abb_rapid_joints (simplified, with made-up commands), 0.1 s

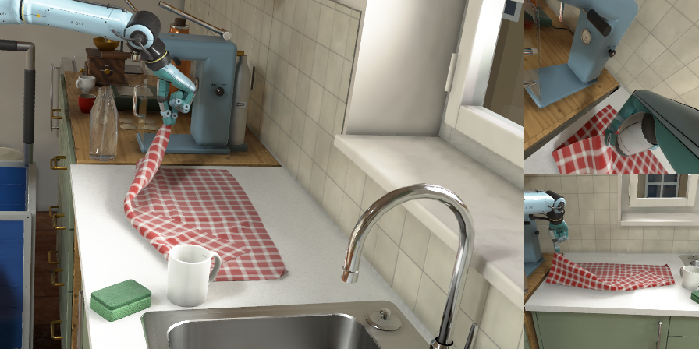R joints -70 1 17 76 21 61 -44, 390 629 161, 4 -8 -100, -31 95 -9, 0, tips 14 50 147, 20 61 150, 8 54 74, -12 51 67, -26 50 61. Camera 2249 284 711, -89 30 -34, 28 95 11
MoveAbsJ [-70.4,0.9,17.0,76.1,21.3,60.6,-44.2], v10, fine, tool0;
g_MoveTo 0.0;
Set_thumb [14.5,49.6,147.4];
Set_index [19.7,61.3,149.5];
Set_middle [7.8,54.0,74.2];
Set_ring [-11.9,50.9,66.6];
Set_little [-26.1,49.7,60.5];

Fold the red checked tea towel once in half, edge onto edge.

MoveAbsJ [-72.8,11.2,15.1,67.1,20.9,67.0,-50.3], v500, fine, tool0;
Set_thumb [18.5,59.7,144.7];
Set_index [21.6,49.3,145.8];
Set_middle [7.8,54.1,74.1];
Set_ring [-12.1,51.2,66.2];
Set_little [-25.4,49.2,60.8];
